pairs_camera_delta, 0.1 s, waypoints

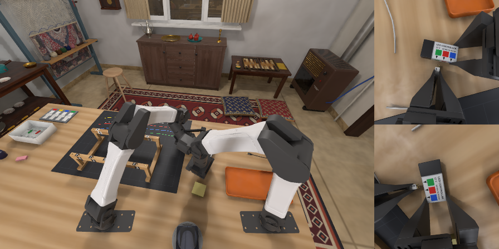R 82 174 721, 6 55 83, 86 40 -33, 40. L 56 132 759, 48 78 40, -52 62 -59, 9. Camera 1508, 0 -71 -71

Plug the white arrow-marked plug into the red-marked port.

R: position x=+0 y=+0 z=+0 rotation rx=+0.2 ry=+0.0 rz=+0.3 grip=-10 | L: position x=-2 y=+6 z=-2 rotation rx=-0.5 ry=+0.1 rz=+0.2 grip=-9
